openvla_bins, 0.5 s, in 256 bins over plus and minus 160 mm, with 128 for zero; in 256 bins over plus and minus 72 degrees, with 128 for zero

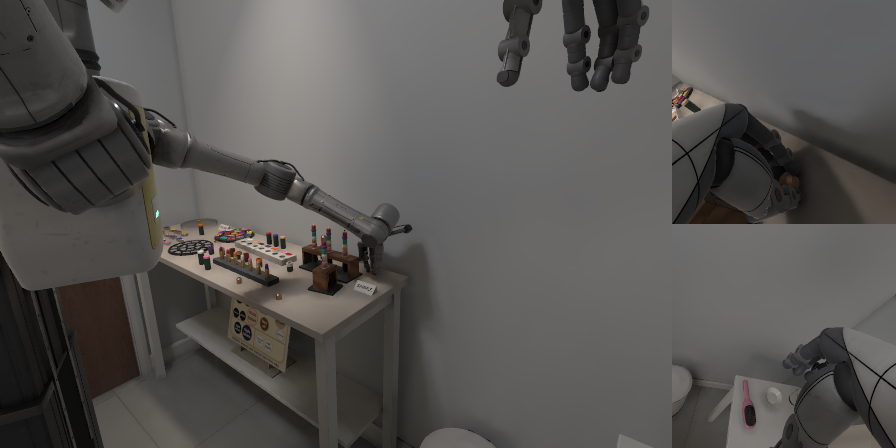R 199 -140 332, 2 96 27, 91 -13 40, 104, tips 9 -10 133, 25 112 135, 7 113 135, -11 113 131. L 125 153 1213, 3 96 27, 36 25 -90, 10, tips 16 -36 134, 26 -62 135, 7 -63 136, -11 -45 64. Base. Camera 1298, -2 -96 -27

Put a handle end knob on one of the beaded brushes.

128 128 128 128 128 128 255 128 128 128 128 128 128 128 128 128 128 128 128 115 76 118 127 119 126 0 128 127 128 128 129 127 128 128 128 128 128 128 128 128 128
